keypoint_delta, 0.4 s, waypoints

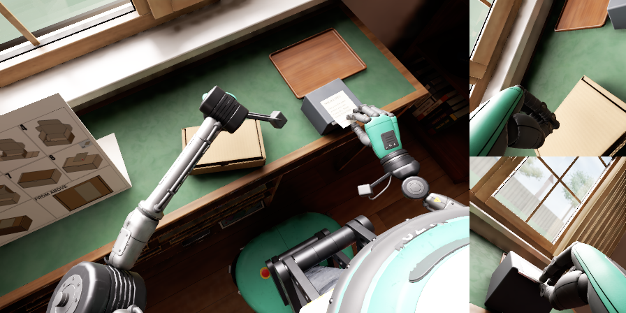R 283 612 336, -25 64 72, -22 -77 61, 0, tips 15 41 123, 20 54 126, 4 55 124, -12 54 122, -28 53 110. L -57 568 300, -22 97 -12, -5 -14 -99, 0, tips 16 -51 121, 25 -47 124, 5 -47 123, -10 -43 56, -22 -42 51. Base. Camera 1476, -4 93 36, 100 5 0

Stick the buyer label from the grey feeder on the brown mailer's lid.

R505475491500500498500500498t501509497i500492497m500498499r501496498l500499500 L501499499500500497500501506t504474484i494514493m499514491r500500500l501500500 B500500500
